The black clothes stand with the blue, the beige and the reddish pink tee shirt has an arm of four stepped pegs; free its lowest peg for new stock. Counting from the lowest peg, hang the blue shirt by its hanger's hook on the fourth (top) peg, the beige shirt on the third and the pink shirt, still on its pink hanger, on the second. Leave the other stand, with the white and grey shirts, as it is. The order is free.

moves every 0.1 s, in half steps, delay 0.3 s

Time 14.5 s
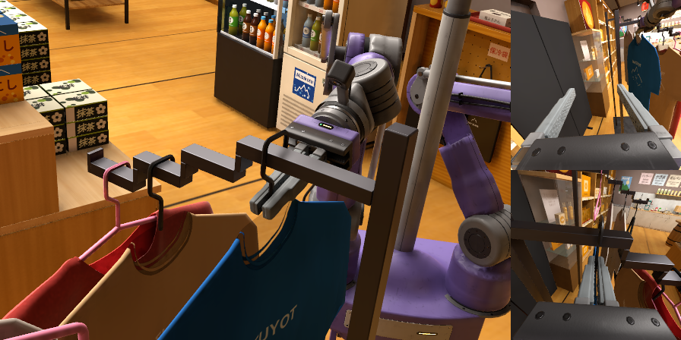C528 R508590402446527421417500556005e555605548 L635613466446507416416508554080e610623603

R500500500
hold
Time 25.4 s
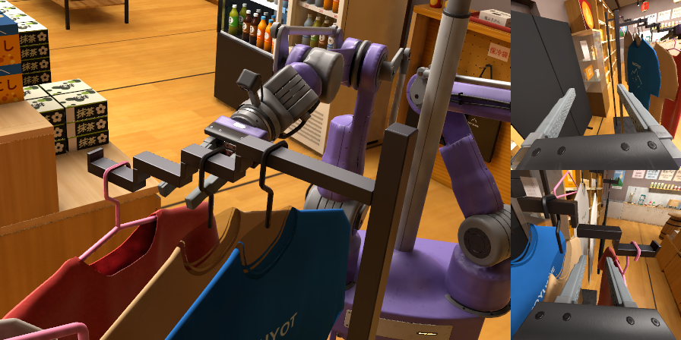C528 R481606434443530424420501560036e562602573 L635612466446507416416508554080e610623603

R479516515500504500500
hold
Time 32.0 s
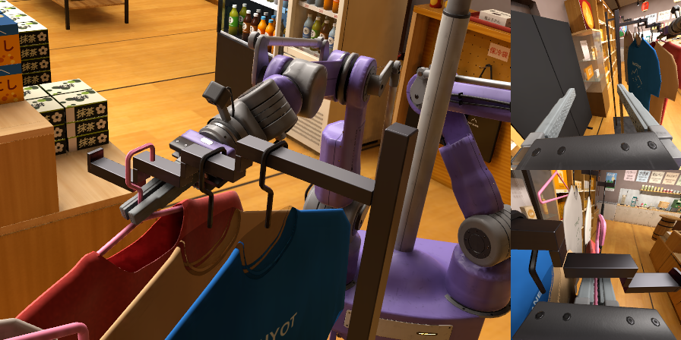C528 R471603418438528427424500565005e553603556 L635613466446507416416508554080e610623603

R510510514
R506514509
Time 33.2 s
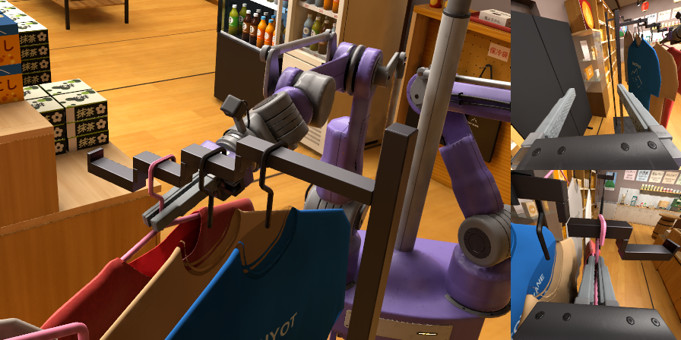C528 R476610425438528427424500565005e558602565 L635613466446507416416508554080e610623603

hold
hold
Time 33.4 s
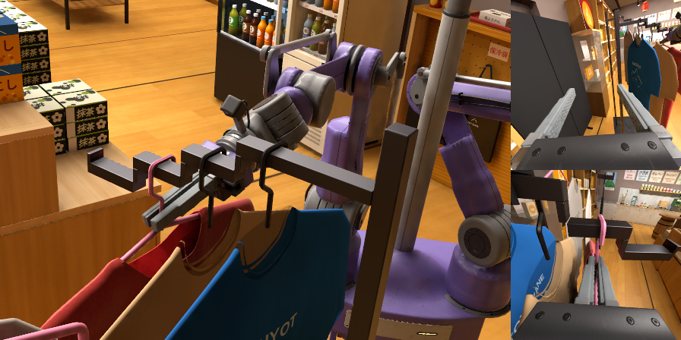C528 R476610425438528427424500565005e557602565 L635613466446507416416508554080e610623603

hold
hold
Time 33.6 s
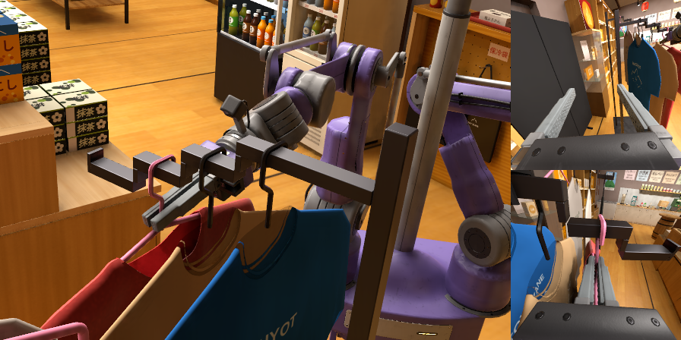C528 R476610424438528427424500565005e557602565 L635613466446507416416508554080e610623603

hold
hold
R500500500500500500531
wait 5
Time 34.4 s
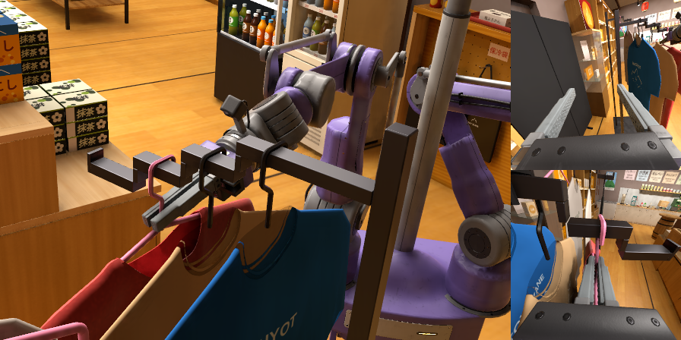C528 R476610424438528427424500565010e557602565 L635613466446507416416508554080e610623603

hold
R508496510
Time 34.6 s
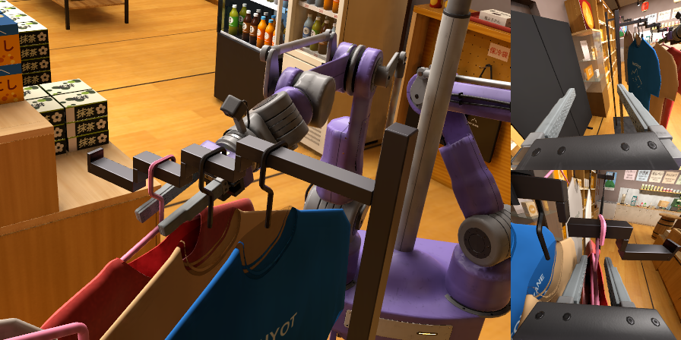C528 R476610424438528427424500565036e557602565 L635613466446507416416508554080e610623603

R522490525
R537476542
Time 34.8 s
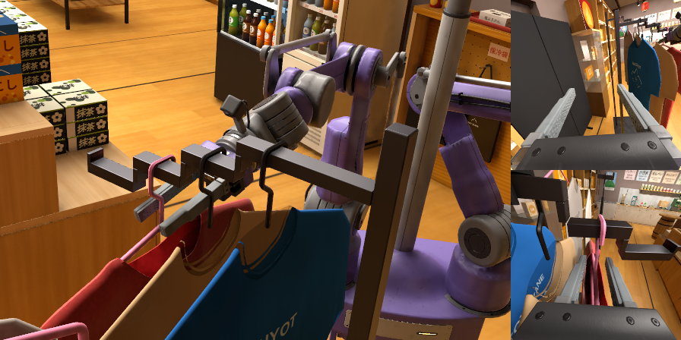C528 R476610425438528427424500565036e557602565 L635613466446507416416508554080e610623603

R544460554503500499540
R548452559504500498540
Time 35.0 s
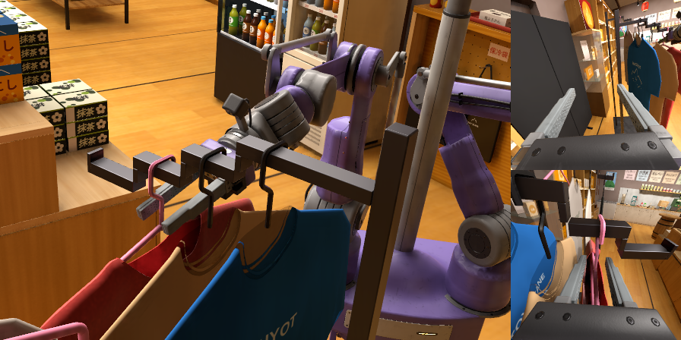C528 R478609427438528427424500565036e559602568 L635613466446507416416508554080e610623603

R549450557505500496540
R548450556505500496527
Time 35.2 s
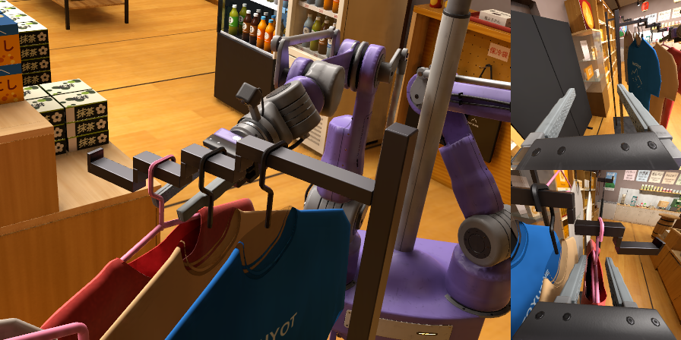C528 R482606431438528427424500565036e560602570 L635613466446507416416508554080e610623603

R546452555502500497500
R538460548502500497500
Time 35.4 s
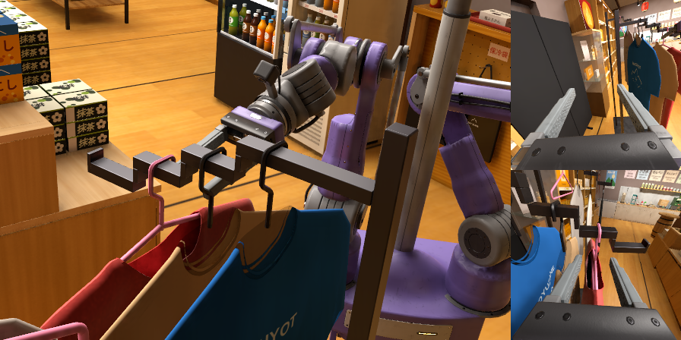C528 R488600438438530427424500565060e562602576 L635613466446507416416508554080e610623603

R528470534
R514484518503500499500
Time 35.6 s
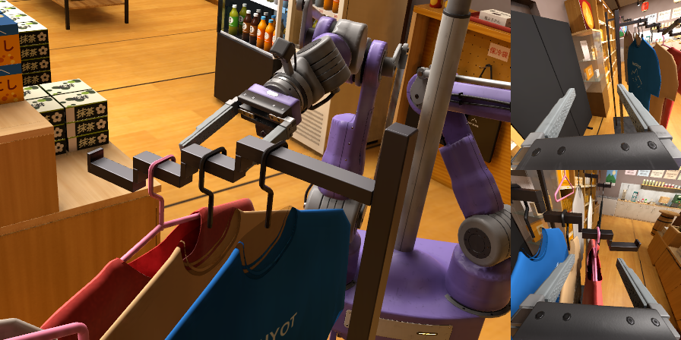C528 R493595444439533428424500565080e563602581 L635613466446507416416508554080e610623603

R504494505
hold
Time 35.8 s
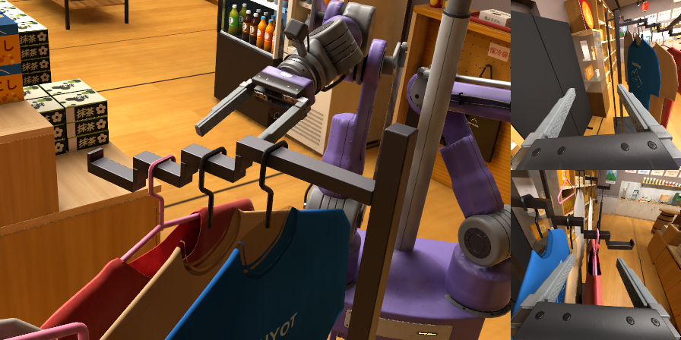C528 R497591449439534428424500565080e564603585 L635613466446507416416508554080e610623603

hold
hold
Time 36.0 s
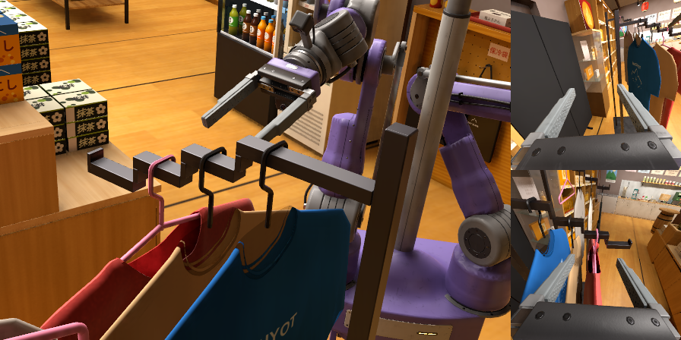C528 R499589451439535429424500565080e564603586 L635613466446507416416508554080e610623603

hold
hold
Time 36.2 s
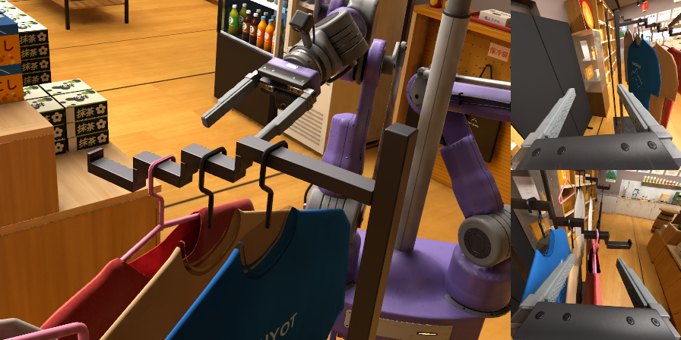C528 R498589451439535429424500565080e564603586 L635613466446507416416508554080e610623603

hold
hold
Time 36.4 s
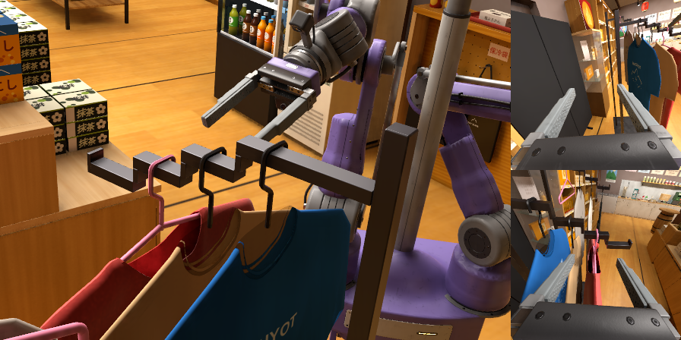C528 R498589451439535429424500565080e564603586 L635613466446507416416508554080e610623603

hold
hold
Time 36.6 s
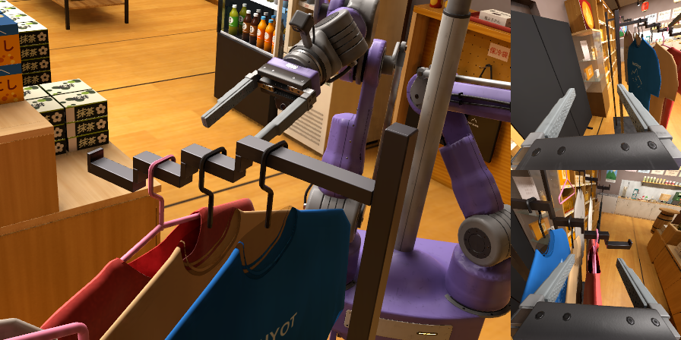C528 R498589451439535429424500565080e564603586 L635613466446507416416508554080e610623603

hold
hold
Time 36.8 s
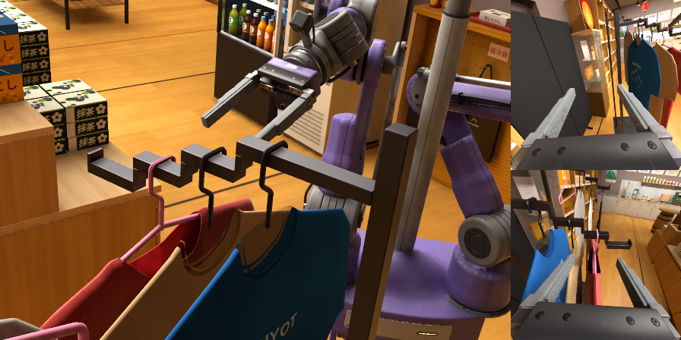C528 R498589451439535429424500565080e564603586 L635613466446507416416508554080e610623603

done
